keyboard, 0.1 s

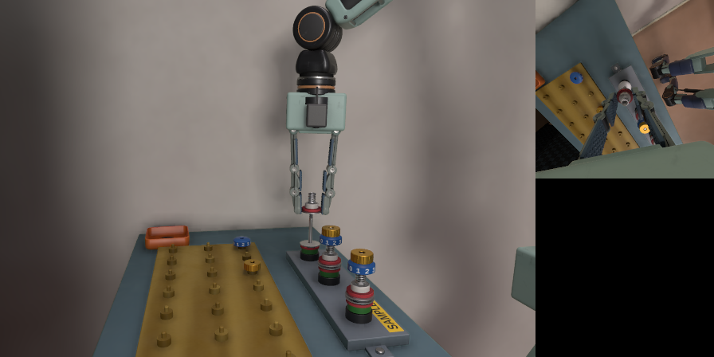R 78 153 680, -1 100 0, 100 1 -5, 33. Base. Camera 1125, 0 17 99, 100 -1 0

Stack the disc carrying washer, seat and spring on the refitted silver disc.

> f1 x33
